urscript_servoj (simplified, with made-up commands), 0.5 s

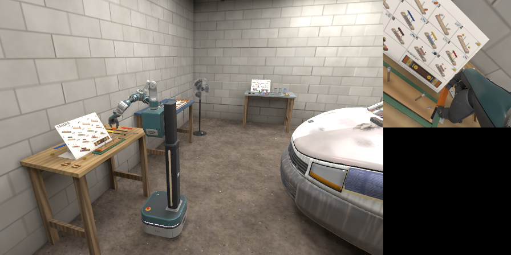R joints 114 30 -100 125 72 -83 97, 455 8 151, 0 1 -100, 100 0 0, 26, tips 15 18 124, 15 74 125, 6 45 63, -10 43 56, -22 42 51. Torso joints 630. Base. Camera -681 1550 768, 24 -91 -33, -97 -25 0
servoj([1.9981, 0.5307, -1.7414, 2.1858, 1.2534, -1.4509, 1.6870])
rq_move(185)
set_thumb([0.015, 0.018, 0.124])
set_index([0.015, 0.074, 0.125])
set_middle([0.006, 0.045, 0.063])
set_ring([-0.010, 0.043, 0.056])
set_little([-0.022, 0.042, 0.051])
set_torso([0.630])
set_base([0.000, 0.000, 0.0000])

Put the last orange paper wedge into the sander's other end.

servoj([1.9970, 0.5271, -1.7425, 2.1815, 1.2532, -1.4509, 1.6855])
rq_move(225)
set_thumb([0.015, 0.030, 0.122])
set_index([0.016, 0.062, 0.123])
set_base([-0.006, -0.023, -0.0563])
